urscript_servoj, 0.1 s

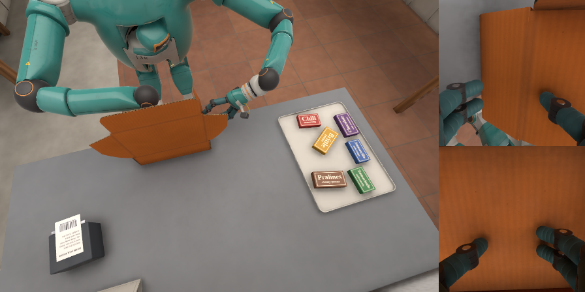R joints 94 39 -76 103 -102 85 -5, 440 -27 19, 1 -1 -100, -1 -100 1, 55, tips 0 -36 146, 12 35 146, -12 36 147. L joints 44 67 -24 105 -63 64 -65, 450 168 90, -1 -82 -57, -1 -57 82, 63, tips 0 40 146, 12 -40 147, -12 -40 146. Torso joints 423. Base. Camera 862 90 753, -39 9 -92, 26 96 -1
servoj([1.6449, 0.6814, -1.3275, 1.7912, -1.7734, 1.4823, -0.0937]) # right
rq_move(145) # right
set_thumb([0.000, -0.036, 0.146]) # right
set_index([0.012, 0.035, 0.146]) # right
set_middle([-0.012, 0.036, 0.147]) # right
servoj([0.7597, 1.1735, -0.4194, 1.8354, -1.1024, 1.1229, -1.1349]) # left
rq_move(127) # left
set_thumb([0.000, 0.040, 0.146]) # left
set_index([0.012, -0.040, 0.147]) # left
set_middle([-0.012, -0.040, 0.146]) # left
set_torso([0.423])
set_base([0.000, 0.000, 0.0000])

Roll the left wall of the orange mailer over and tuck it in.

servoj([1.6444, 0.6864, -1.3481, 1.7905, -1.7776, 1.4584, -0.0964]) # right
rq_move(146) # right
set_index([0.012, 0.036, 0.147]) # right
set_middle([-0.012, 0.035, 0.147]) # right
servoj([0.8250, 1.1442, -0.4906, 1.8752, -1.1455, 1.0634, -1.0547]) # left
rq_move(125) # left
set_thumb([0.000, 0.041, 0.146]) # left
set_index([0.012, -0.039, 0.146]) # left
set_middle([-0.012, -0.039, 0.146]) # left
set_base([0.000, 0.000, 0.0002])
